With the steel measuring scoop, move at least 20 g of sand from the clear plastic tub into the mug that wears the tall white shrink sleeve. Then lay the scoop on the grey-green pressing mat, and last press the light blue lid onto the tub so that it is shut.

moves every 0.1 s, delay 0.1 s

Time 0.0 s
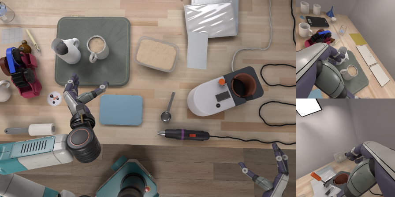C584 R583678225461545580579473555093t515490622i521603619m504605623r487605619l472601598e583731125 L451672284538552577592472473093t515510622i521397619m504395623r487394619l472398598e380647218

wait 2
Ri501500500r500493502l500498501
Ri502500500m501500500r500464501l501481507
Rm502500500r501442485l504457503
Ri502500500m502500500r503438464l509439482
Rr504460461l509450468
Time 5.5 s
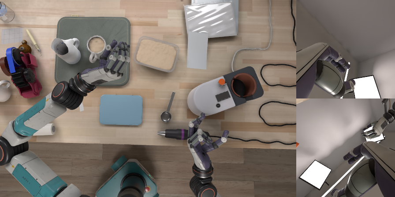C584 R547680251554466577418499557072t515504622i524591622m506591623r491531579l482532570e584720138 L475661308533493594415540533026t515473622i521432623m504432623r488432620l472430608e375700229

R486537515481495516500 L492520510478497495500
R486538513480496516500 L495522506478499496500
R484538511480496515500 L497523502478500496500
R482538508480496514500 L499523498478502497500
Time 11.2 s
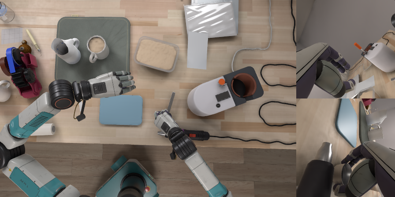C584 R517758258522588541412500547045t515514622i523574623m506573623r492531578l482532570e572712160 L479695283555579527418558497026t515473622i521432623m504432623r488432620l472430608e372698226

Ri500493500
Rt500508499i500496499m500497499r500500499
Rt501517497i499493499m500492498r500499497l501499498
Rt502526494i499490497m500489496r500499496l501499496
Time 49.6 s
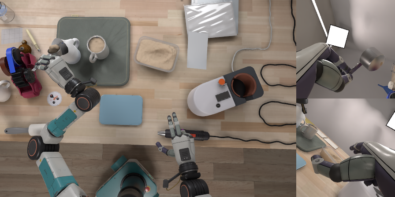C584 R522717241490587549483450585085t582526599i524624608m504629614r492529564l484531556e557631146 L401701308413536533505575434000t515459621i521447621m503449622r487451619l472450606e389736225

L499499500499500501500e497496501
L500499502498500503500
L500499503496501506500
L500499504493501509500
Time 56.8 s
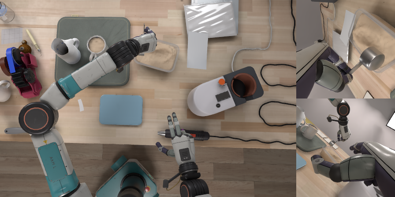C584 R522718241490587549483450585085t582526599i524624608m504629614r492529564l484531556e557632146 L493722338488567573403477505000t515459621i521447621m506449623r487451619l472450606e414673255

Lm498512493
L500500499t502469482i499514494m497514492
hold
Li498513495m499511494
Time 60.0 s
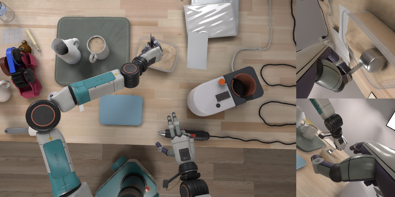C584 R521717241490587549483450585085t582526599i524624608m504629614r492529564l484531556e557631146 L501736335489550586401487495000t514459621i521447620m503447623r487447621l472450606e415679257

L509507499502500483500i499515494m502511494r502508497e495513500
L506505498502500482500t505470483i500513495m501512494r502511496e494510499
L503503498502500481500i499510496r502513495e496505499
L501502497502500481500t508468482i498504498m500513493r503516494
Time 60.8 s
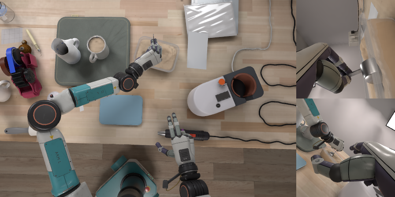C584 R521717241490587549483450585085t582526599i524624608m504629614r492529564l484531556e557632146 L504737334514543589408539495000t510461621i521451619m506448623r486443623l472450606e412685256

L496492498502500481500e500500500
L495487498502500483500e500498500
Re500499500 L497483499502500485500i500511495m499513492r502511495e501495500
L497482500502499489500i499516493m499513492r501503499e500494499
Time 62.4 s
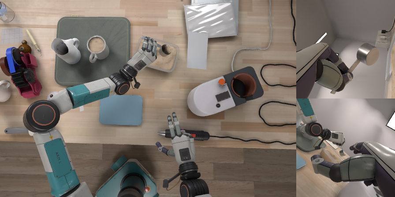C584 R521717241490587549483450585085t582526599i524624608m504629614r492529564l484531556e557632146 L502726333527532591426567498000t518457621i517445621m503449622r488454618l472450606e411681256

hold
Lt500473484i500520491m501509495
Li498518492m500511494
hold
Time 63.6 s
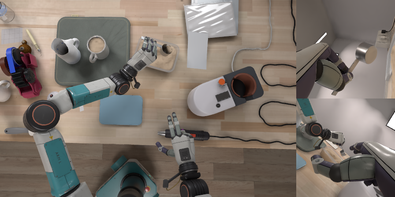C584 R521717241490587549483450585085t582526599i524624608m504629614r492529564l484531556e557632146 L501726333527532591427568497000t519458621i520445621m507450622r488455618l472450606e411681256

L491496497501497495500t497473484i500519492m498512493e499496499
L487493496502496492500m500509495e499495499
L482492495503494490500e495500498
L477491494504493488500e489504496
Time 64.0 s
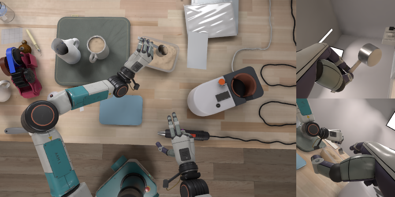C584 R522717241490587549483450585085t582526599i524624608m504629614r492529564l484531556e557631146 L497724332525528593433574496000t518458621i521446621m505450622r488454618l472450606e410680255

L472490493504491487500t496472484i499517493e490503496
L468487491504489487500e486503494
L465487489504487489500i499518492e482509492
L463489489504485490500i502521491e478513490
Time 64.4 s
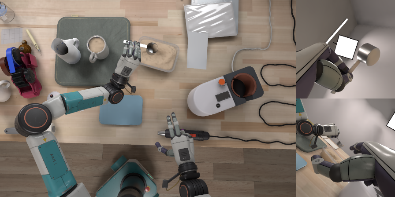C584 R521717241490587549483450585085t582526599i524624608m504629614r492529564l484531556e557631146 L483719329515519597449586491000t517458621i517446621m505450622r488454618l472450606e405681253

L461488489504484492500
L459488488503484494500i499516493
L457489487502483496500
L456489488501482498500i501518492r500504498
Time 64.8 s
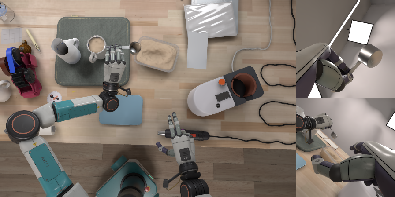C584 R522717241490587549483450585085t582526599i524624608m504629614r492529564l484531556e557631146 L465714324493513599462591485000t516458621i517446620m505450622r488454618l472450606e393689247

L456490488500481499500t497472484i502521490r500502499
L455490488499481500500
L456490489497482500500i501519492m500508496r501503499
L457491490496482500500i499514494e485520478
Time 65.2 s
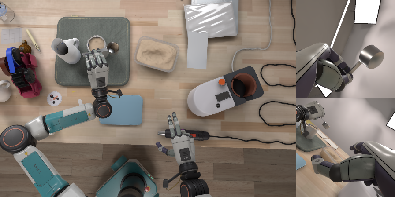C584 R522717241490587549483450585085t582526599i524624608m504629614r492529564l484531556e557631146 L445710318466515593468591474000t516459622i521447620m505450622r488453619l472450606e381704234

L459491490495482501500
L461492491494482501500i499516493m501508496r501505497
L461491491494482499500i498514494m501507496r501506497
L461492492493482499500i497512495e496507491
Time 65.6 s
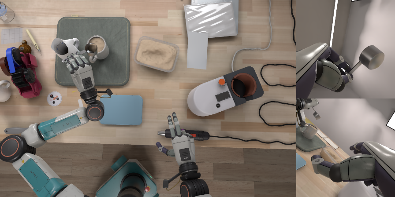C584 R522717241490587549483450585085t582526599i524624608m504629614r492529564l484531556e557631146 L427707313443522579477588458000t516459622i524447621m504449622r488452619l472450606e376713226

L462493494493483499500i497512495m500508495e496503493
L463493494493483498500i500518493e498504495
L466493495493484497500i500519492m500508496r501504498e500504498
L471493496494486497500e501502500
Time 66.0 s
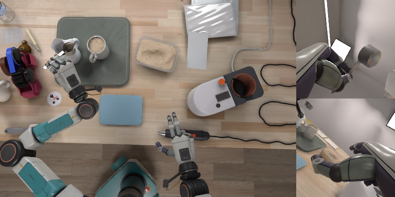C584 R521717241490587549483450585085t582526599i524624608m504629614r492529564l484531556e557631146 L407704310424533556494582444000t515459621i521446621m503449622r488454618l472450606e374716222

L476496497495489497500i499516493m501506497e501502500
L481496497496491498500
L487497498497493499500i498514494m502505498
L493498499498496499500i497512495m501506497r502506497
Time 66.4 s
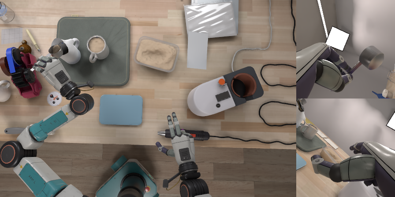C584 R521717241490587549483450585085t582526599i524624608m504629614r492529564l484531556e557631146 L399703308418539543505578438000t515459622i523446621m504449622r487452619l472450606e374717222

L496498500
Li498516494m501508496r502507497
Lt497472484i499517493r501506497
Li500520491
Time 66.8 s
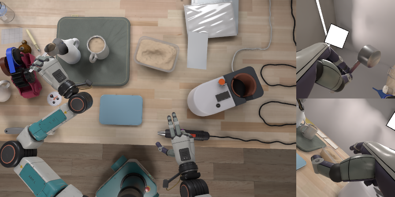C584 R521717241490587549483450585085t582526599i524624608m504629614r492529564l484531556e557631146 L397702308418540541506578437000t514458621i517445621m504449622r489455618l472450606e374717222

Li502522490m500508496r500504498
Lt498472484i500520491
Li499516493
R499499499 Lt499471483i499514494m501506497r502506497
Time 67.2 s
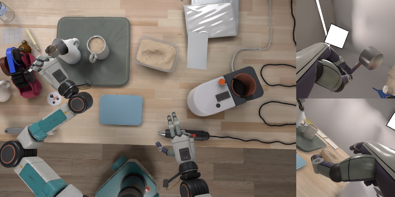C584 R521717241490587549483450585085t582526599i524624608m504629614r492529564l484531556e557631146 L397702308418540541506578438000t514460622i523447621m503449622r487453619l472450606e374717222

L501500500i497511495r502507497
R502500500 L502500500i496507497
hold
Lt500471484i498515494m500507497
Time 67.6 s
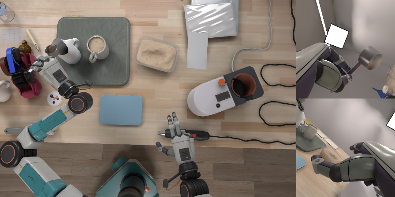C584 R522717241490587549483450585085t582526599i524624608m504629614r492529564l484531556e557631146 L398702308418540541506578438000t514459621i522445621m504449622r487454619l472450606e374717222

Li498517493
Li499519493
L498499499i501521491m501506497
hold
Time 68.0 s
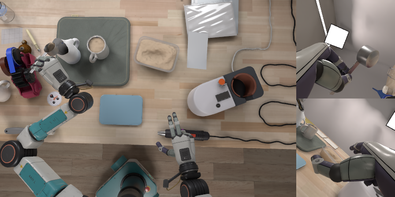C584 R522717241490587549483450585085t582526599i524624608m504629614r492529564l484531556e557631146 L398702308418540541506578437000t514459621i519446621m503450623r487455618l472450606e374717222

Lt501471484i500519492m501504498
Li499516493
Li499515494
Li497510496m501505497r503507496
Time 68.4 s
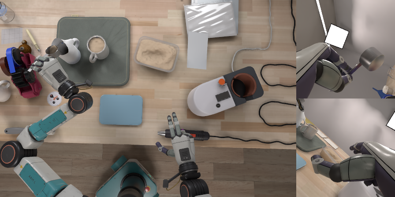C584 R521717241490587549483450585085t582526599i524624608m504629614r492529564l484531556e557631146 L398702308418540541506578437000t514461622i526449620m503449623r486452620l472450606e374717222

Li494504499r503509495
Lt502468482
Lt502470483i497513495
R500500500 L500499500i498518493r502506497
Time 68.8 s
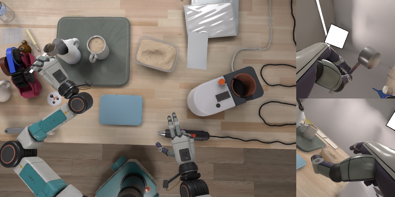C584 R521717241490587549483450585085t582526599i524624608m504629614r492529564l484531556e557631146 L398702308418540541506578438000t514459621i522444621m503449622r488455618l472450606e374717222

hold
R499499500 L499499499i497516494
hold
hold
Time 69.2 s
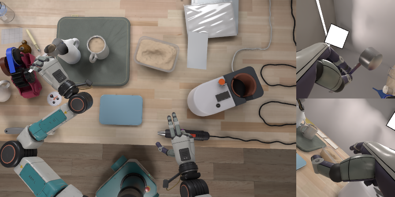C584 R521717241490587549483450585085t582526599i524624608m504629614r492529564l484531556e557631146 L397702308418540541506578438000t514460622i521446621m503449622r489454619l472450606e374717222

hold
R501500499 L501500500
hold
Lt503471483i499516493m501505498
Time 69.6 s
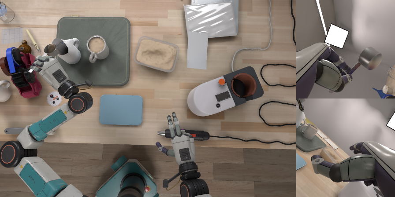C584 R522717241490587549483450585085t582526599i524624608m504629614r492529564l484531556e557631146 L398702308418540541506578437000t514460622i521446621m503449622r489454619l472450606e374717222

hold
L500499500499500502500
L501498501497500505500t503472484i502520491
L502498503494501508500
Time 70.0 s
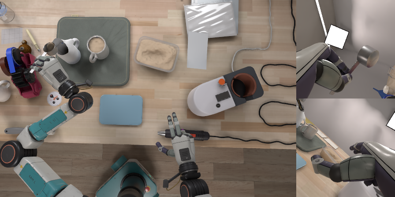C584 R522718241490587549483450585085t582526599i524624608m504629614r492529564l484531556e557631146 L398702308417538541504577436000t514459621i517445621m504449623r489455618l472450606e374717222

L502498504493502511500
L502498504491502513500i500518492
L502497504490502514500i500517493e497489501
L502497504490502515500e497492500
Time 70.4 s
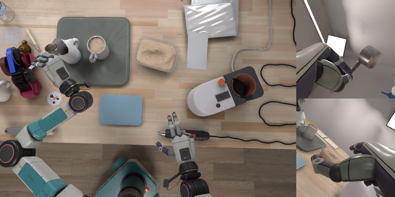C584 R521718241490587549483450585085t582526599i524624608m504629614r492529564l484531556e557631146 L398701310412527538488566426000t515459621i520446621m504449623r489454618l472450606e373713222

L503498505490502515500e499500499
R501500500 L504498506490502515500i502521491r500505497e500503499
L504498506491503515500e499499499
L504498505491503514500e499497500
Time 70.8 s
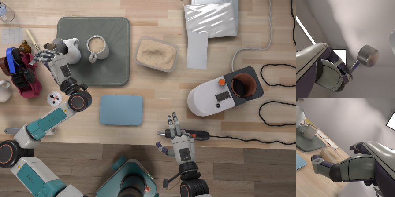C584 R521718241490587549483450585085t582526599i524624608m504629614r492529564l484531556e557631146 L400700313408511538472550418000t515459621i520446621m504449622r488454618l472450606e373712222

R500499500 L504498506491502514500i500516493r501505497e500500500
L505499507491502515500t501471483i499514494e502503501
R499500500 L505500506491502516500e500497501
L505500506491502515500t501472484i501519492r501504498e499496501
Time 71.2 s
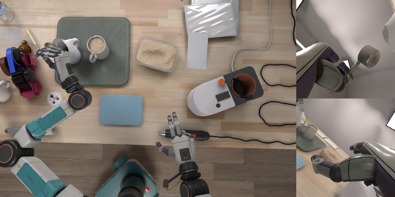C584 R522718241490587549483450585085t582526599i524624608m504629614r492529564l484531556e557631146 L402699316409496541460530413000t516459621i520445621m504449623r489455618l472450606e373712223

L506500507491503515500i500518492e501500501
L507501508491503515500i499517493e501501501
L508502507491503515500
L508503507491503515500i499515494
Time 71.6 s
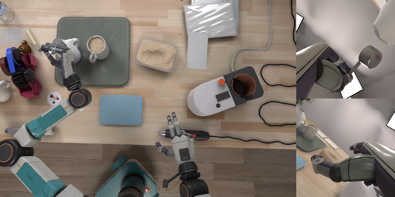C584 R521717241490587549483450585085t582526599i524624608m504629614r492529564l484531556e557631146 L405699320413481546452507412000t516459621i523446621m504449623r489453618l472450606e374711223

L508503507491502515500i497512495r500506497e502499503
L508503507491502515500i496510496e503502503
L508503507491502515500
L508504506491502515500i498516494m501506497
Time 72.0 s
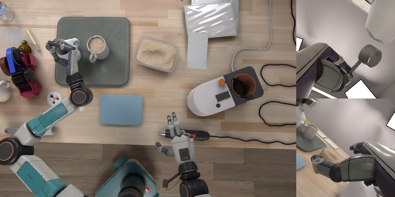C584 R521718241490587549483450585085t582526599i524624608m504629614r492529564l484531556e557631146 L409700323420469552451484414000t517458621i521444621m504449623r488455618l472450606e374710225

L508504505491503514500t499474485i498519492r501504498e502498503
R500499499 L507503504492502512500e502502502
L506503505493502512500t498472485i495511496
L506503505493502512500
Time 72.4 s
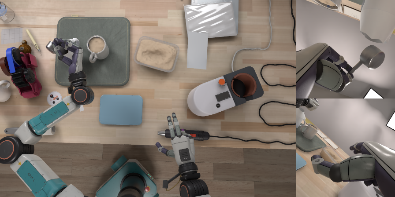C584 R521717241490587549483450585085t582526599i524624608m504629614r492529564l484531556e557631146 L413702325428462558453466419000t517460621i525447621m504449623r487453618l472450606e375710226

L505504504493502512500
R499499499 L506503504493502512500t498473485i498517493r502505497e502499503
L506504504493502512500i498518493e503502503
L506504504493502511500i497516494e502498503
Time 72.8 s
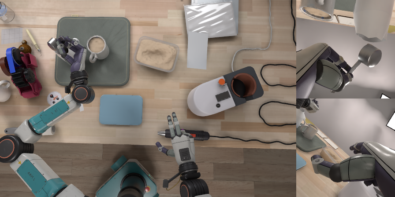C584 R521717241490587549483450585085t582526599i524624608m504629614r492529564l484531556e557632146 L415703328438456564459449425000t517459622i526446621m504449623r487454618l472450606e375709227

R500499499 L506505504493502511500t498471484i494508497e502495504
L506505504493502512500
L505505503493501511500t499470483i496511496
L504504503494501510500t498472484i497516494e502501502
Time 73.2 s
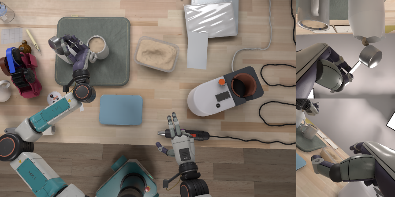C584 R521717241490587549483450585085t582526599i524624608m504629614r492529564l484531556e557631146 L418706330448453571467434432000t517459622i523445621m504449623r488455617l472450606e376707228

L503503502495501508500e502504501
L502502501497501505500
L501501500498501503500i496514495
hold
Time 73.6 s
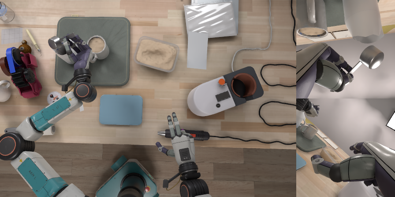C584 R521717241490587549483450585085t582526599i524624608m504629614r492529564l484531556e557631146 L420707331453453575473427437000t517460622i525446621m504449623r488454618l472450606e377708229

hold
Li497515494
hold
hold
